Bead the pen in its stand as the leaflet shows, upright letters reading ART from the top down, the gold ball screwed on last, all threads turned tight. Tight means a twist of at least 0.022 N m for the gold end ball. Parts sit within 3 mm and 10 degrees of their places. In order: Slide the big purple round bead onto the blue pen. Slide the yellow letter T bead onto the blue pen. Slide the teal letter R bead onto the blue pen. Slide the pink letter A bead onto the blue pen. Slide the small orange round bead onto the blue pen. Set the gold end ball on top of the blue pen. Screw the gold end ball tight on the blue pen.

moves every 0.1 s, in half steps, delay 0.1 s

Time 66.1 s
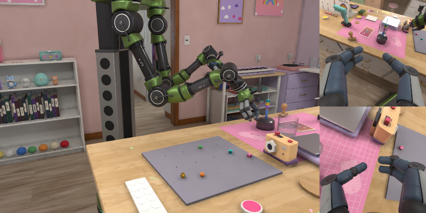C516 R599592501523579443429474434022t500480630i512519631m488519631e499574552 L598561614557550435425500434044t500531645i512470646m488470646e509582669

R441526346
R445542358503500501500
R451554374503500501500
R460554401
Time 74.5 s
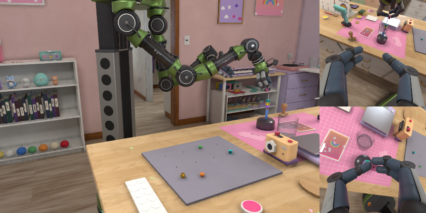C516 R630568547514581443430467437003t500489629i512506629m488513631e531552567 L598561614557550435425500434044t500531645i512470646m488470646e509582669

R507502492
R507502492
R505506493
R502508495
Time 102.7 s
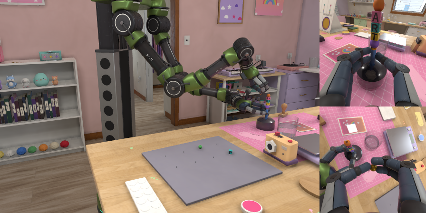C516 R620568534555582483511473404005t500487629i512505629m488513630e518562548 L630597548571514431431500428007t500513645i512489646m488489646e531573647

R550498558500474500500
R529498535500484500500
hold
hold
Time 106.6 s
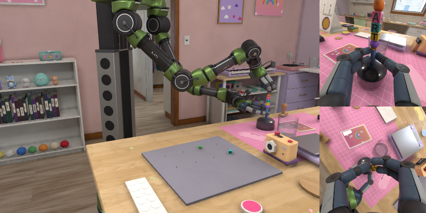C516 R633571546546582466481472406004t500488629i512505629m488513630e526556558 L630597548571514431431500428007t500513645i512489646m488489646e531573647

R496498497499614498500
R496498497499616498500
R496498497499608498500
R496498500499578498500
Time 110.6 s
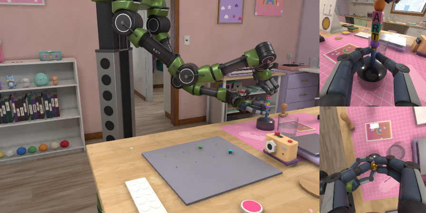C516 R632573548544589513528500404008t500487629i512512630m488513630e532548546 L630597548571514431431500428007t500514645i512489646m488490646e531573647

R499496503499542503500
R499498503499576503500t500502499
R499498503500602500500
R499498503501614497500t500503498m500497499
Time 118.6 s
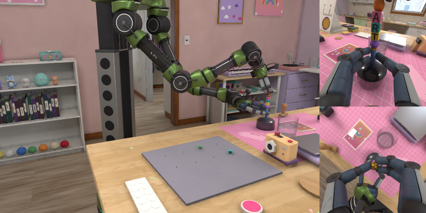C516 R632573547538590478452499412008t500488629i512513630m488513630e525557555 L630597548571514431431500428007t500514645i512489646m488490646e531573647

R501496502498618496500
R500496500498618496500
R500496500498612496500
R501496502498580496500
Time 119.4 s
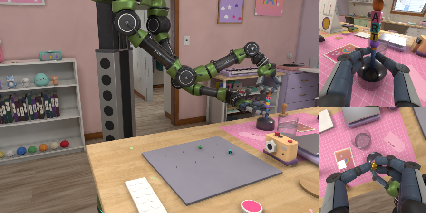C516 R632573546505589455401500488007t500488628i512513630m488513630e530553567 L630597548571514431431500428007t500513645i512489646m488490646e531573647

hold
R496498500500498500500t500501500i500499500m500499500
R495498498500488500500t500501500i500499500m500499500
R493498499500456500500t500498500i500502500m500502500
R494500501500422500500i500502500m500502500
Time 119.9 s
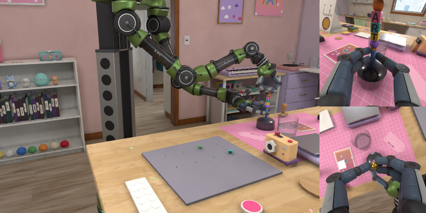C516 R632573546506589455401500486008t500488629i512513630m488513630e530553567 L630597548571514431430500428007t500513645i512489646m488490646e531573647

R496498500500398500500
R496498500499386498500
R498498501501382497500t500499500
R496498502502382499500
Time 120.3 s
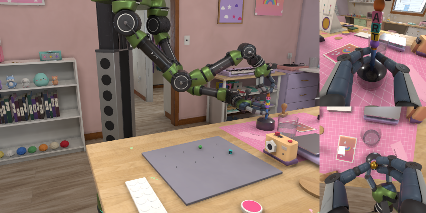C516 R632573546526589463420499440012t500486629i512515630m488515630e524559562 L629597548571514431430500428007t500514645i512489646m488490646e531573647

R496498502502382499500
R496496500502382499500m500499500
R497496499503382501500
R497496499503388501500
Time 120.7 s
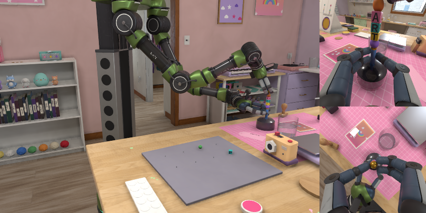C516 R632573547544589488476498403013t500485629i512515630m488515630e525557553 L630597548571514431431500428007t500513645i512489646m488490646e531573647

R496496500503420501500
R496496502503456501500t500499500
Rm500501500
hold
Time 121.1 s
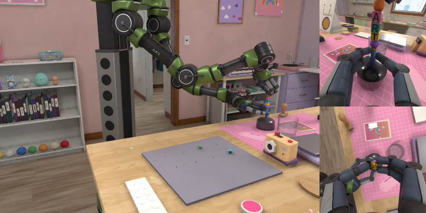C516 R632573548544589512527500404013t500485629i512515630m488514630e532548546 L630597548571514431431500428007t500513645i512489646m488490646e531573647

hold
hold
R498498501500504500500t500504500i500495500m500495500
R498498501500512500500
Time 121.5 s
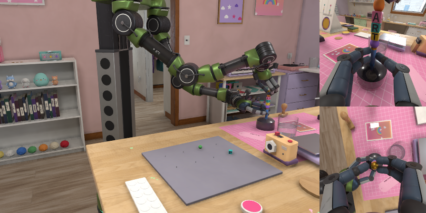C516 R632573548544589513529500404014t500484629i512515630m488515630e532547546 L630597548571514431431500428007t500513645i512489646m488490646e531573647

R499498503500544500500t500504500i500495500
R499500503500578500500t500500499i500500499m500500499
R499500503500602500500t500502499i500499499m500499499
R499498503500614500500t500503498i500498498
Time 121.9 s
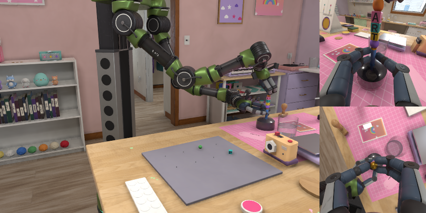C516 R632573547545589500500500400009t500487629i512512631m488512630e529552548 L630597548571514431431500428007t500513645i512489646m488490646e531573647

R499498503499616498500m500498499
R501498502499618498500
R501498502498618496500m500497499
R501496502498618496500
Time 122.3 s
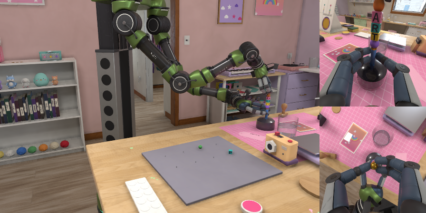C516 R632573547534590472438499422008t500488628i512512630m488512630e524558557 L630597548571514431431500428007t500513645i512489646m488490646e531573647

R500498500498618496500
R500496500498612496500
R500496500498580496500
hold
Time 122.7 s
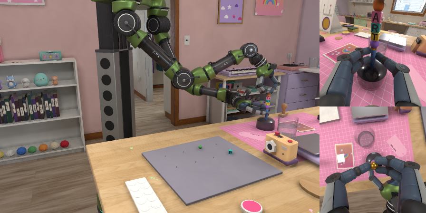C516 R632573546510590457403500477007t500488628i512512630m488512630e527556565 L630597548571514431431500428007t500513645i512489646m488490646e531573647

R498496501497516499500
hold
hold
hold
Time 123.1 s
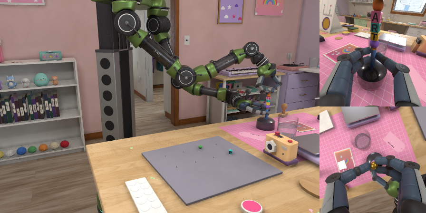C516 R632573546505589455401500488007t500488628i512512630m488512630e530553568 L630597548571514431431500428007t500513645i512489646m488490646e531573647

R497498499500496500500t500501500i500499500m500499500
R496500500500488500500t500500499i500499500m500499500
R496500500500456500500t500498500i500502500m500502500
R496500500500422500500t500498500i500503500m500503500
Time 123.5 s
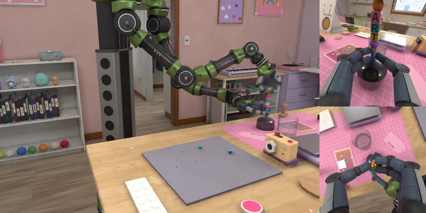C516 R632573546507589455401500484008t500487629i512512631m488512630e530553567 L630597548571514431431500428007t500513645i512489646m488490646e531573647

R496498500500398500500t500498500
R496498500500388500500
R496498502500384500500
R496498502502382499500
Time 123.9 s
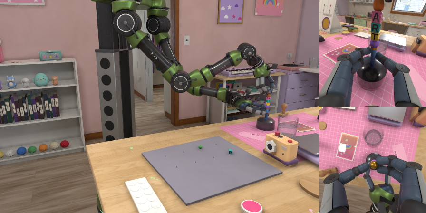C516 R632573547529589465425499433013t500485629i512515631m488515631e524559562 L630597548571514431430500428007t500513645i512489646m488490646e531573647

R496498502502380499500
R497496499502380499500
R497496499502380499500
R497496499503388501500
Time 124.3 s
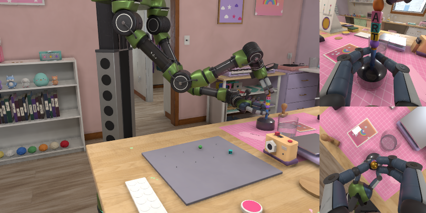C516 R632573547545589491485498401014t500484629i512516631m488515631e525557553 L630597548571514431431500428007t500513645i512489646m488490646e531573647

R496496500504420500500
R495494503503456501500
R495496503t500499501
hold
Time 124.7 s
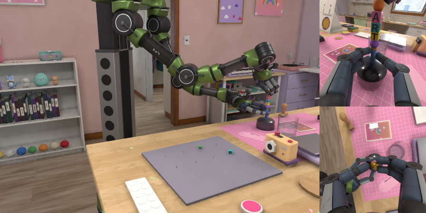C516 R632573548544589512528499404014t500484629i512516631m488515631e531548546 L630597548571514431431500428007t500513645i512489646m488490646e531573647

R498498501
hold
R500498500501502502500t500505500i500495500m500495500
R500498500501506502500
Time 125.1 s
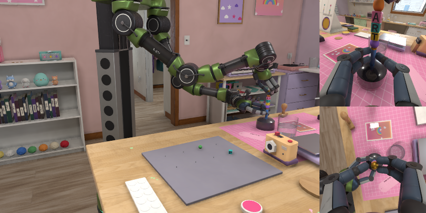C516 R632573548544589513529499404014t500484630i512516631m488515631e532548546 L630597548571514431431500428007t500513645i512489646m488490646e531573647

R501498502501528502500t500505500i500495500m500495500
R501500502500562500500t500501499i500499499m500499499
R499500503500592500500t500502498i500498499m500498499
R499498503499610498500t500503497i500498498m500498498
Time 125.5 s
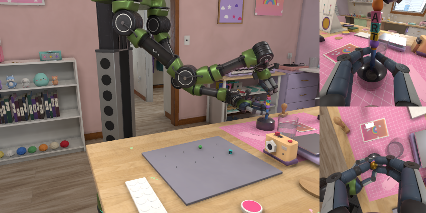C516 R632573548544590503508500400008t500487630i512512631m488512631e530550548 L630597548571514431431500428007t500513645i512489646m488490646e531573647

R499498503501616497500t500504498m500497499
R499498503501618497500
R501498502501618497500t500503499
R501498502499618498500
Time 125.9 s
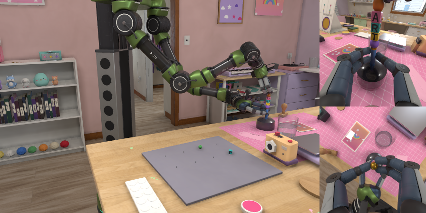C516 R632573547536590475444500417007t500488629i512512630m488512631e524558556 L630597548571514431431500428007t500513645i512489646m488490646e531573647

R500498500496618497500
R500496500496618497500
R500496500496598497500
R501496502498560496500
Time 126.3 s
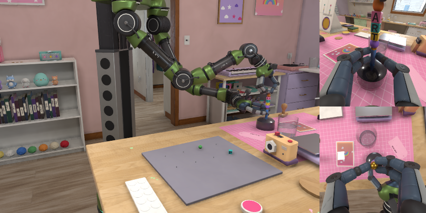C516 R632573546513590458404499471007t500488629i512512630m488512631e527556565 L630597548571514431431500428007t500513645i512489646m488490646e531573647

hold
hold
hold
hold
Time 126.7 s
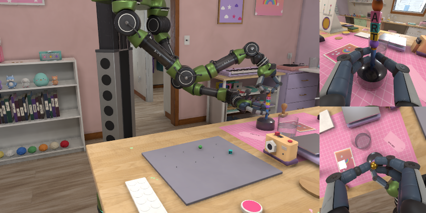C516 R632573546506589456401501488007t500488629i512512630m488512631e530553567 L630597548571514431431500428007t500513645i512489646m488490646e531573647

R496498500498498501500t500502499m500498499
R493498499498490501500t500501500i500499500m500499500
R493498499498458501500t500499500i500501500m500501500
R493498499498424501500t500498500i500502500m500502500
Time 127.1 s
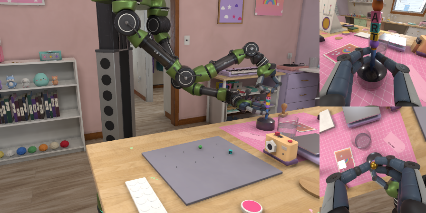C516 R632573546507589455401500485008t500487630i512513631m488512631e530553567 L630597548571514431430500428007t500513645i512489646m488490646e531573647

R496498500500398500500t500497500i500503500m500503500
R496498500500386500500
R496498502502382499500
R496498502502382499500m500501500
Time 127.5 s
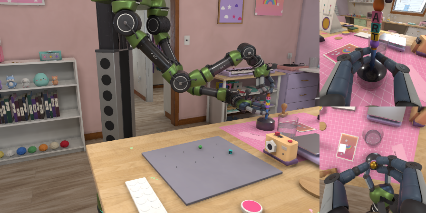C516 R631573547529589465425499434014t500484630i512515631m488515631e524559562 L630597548571514431430500428007t500513645i512489646m488490646e531573647

R498498501502382499500
R498498501502380499500
R497496499503380501500
R496496500503388501500
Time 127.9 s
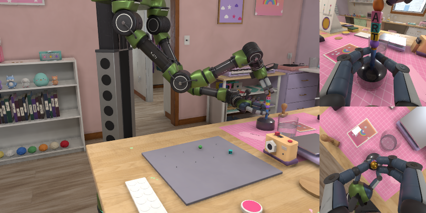C516 R632573547545589491484498401014t500484630i512516631m488515631e525557553 L630597548571514431431500428007t500513645i512489646m488490646e531573647

R496494500504420500500
R495496503503456501500
R496496502
hold
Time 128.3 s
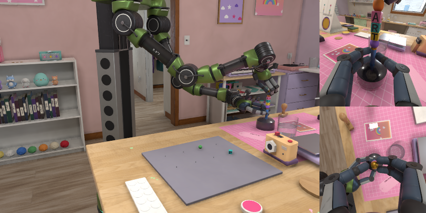C516 R632573548544589512527500404014t500484630i512516631m488515631e531548546 L630597548571514431431500428007t500513645i512489646m488490646e531573647

hold
hold
R498498501500504500500t500505500i500495500m500494500
R500498500500512500500
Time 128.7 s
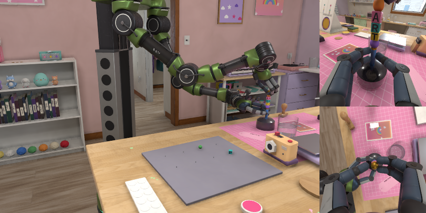C516 R631573548544589513528500404014t500484630i512516631m488515631e532548546 L630597548571514431431500428007t500513645i512489646m488490646e531573647

R501500502500542500500t500505500i500495500
R499500503500576500500t500501499i500499499m500499499
R499500503500602500500t500503498i500498499m500498498
R499500503500614500500t500504497i500498498m500497497 Lm500511495
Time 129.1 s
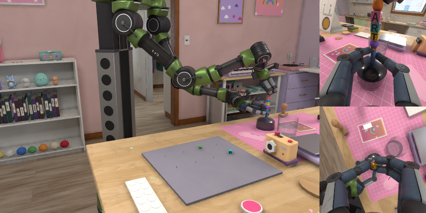C516 R632573547545589500501499400008t500487630i512513631m488512631e529552548 L630597548571514431431500428007t500513645i512489646m488490646e531573647

R499498503501618497500
R501498502501618497500i500497499m500497499
R501498502499618498500
R501498502499618498500
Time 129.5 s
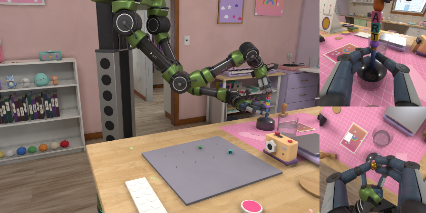C516 R632573547534590472438499421007t500488629i512513630m488512630e524559557 L630597548571514431431500428007t500513645i512489646m488490646e531573647

R501498502498620496500
R500496500498612496500
R501496502496580497500
R498496501496544497500
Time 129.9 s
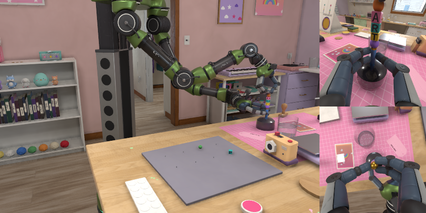C516 R632573546510590457403499476007t500488629i512512631m488511631e528555565 L630597548571514431431500428007t500513645i512489646m488490646e531573647

hold
Rt500502499i500498499m500498499
hold
hold
